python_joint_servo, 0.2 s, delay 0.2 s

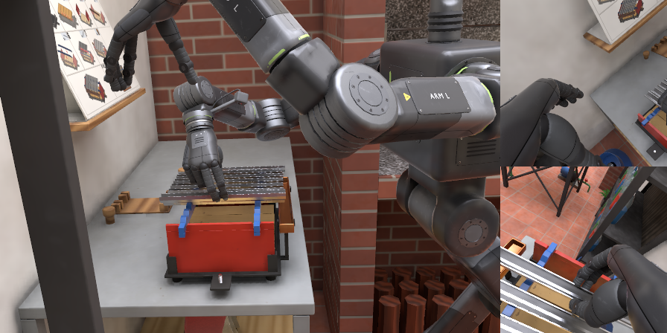R joints 65 21 -50 85 85 -89 -22, 465 -29 996, -21 -2 -98, 18 98 -6, 16, tips 17 29 124, 24 60 125, 7 60 126, -10 43 56, -22 42 51. L joints 94 25 -39 70 72 -103 16, 561 158 1268, -11 -16 -98, -90 43 3, 96, tips 15 12 123, 21 -106 124, 4 -106 125, -13 -107 122, -28 -104 102. Torso joints 325. Base. Camera 517 924 1364, -12 -94 -31, -99 14 -5
right.servo_j([1.127, 0.372, -0.880, 1.481, 1.489, -1.548, -0.388])
right.gripper.move(0.016)
right.move_thumb(0.017, 0.029, 0.124)
right.move_index(0.024, 0.060, 0.125)
right.move_middle(0.007, 0.060, 0.126)
right.move_ring(-0.010, 0.043, 0.056)
right.move_little(-0.022, 0.042, 0.051)
left.servo_j([1.642, 0.438, -0.676, 1.215, 1.249, -1.791, 0.281])
left.gripper.move(0.096)
left.move_thumb(0.015, 0.012, 0.123)
left.move_index(0.021, -0.106, 0.124)
left.move_middle(0.004, -0.106, 0.125)
left.move_ring(-0.013, -0.107, 0.122)
left.move_little(-0.028, -0.104, 0.102)
torso.move(0.325)
base.move(0.000, 0.000, 0.000)

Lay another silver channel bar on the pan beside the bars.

right.servo_j([1.118, 0.371, -0.883, 1.475, 1.481, -1.538, -0.395])
right.gripper.move(0.001)
right.move_thumb(0.020, 0.059, 0.112)
right.move_index(0.022, 0.045, 0.120)
right.move_middle(0.006, 0.045, 0.119)
right.move_ring(-0.011, 0.043, 0.055)
right.move_little(-0.022, 0.042, 0.050)
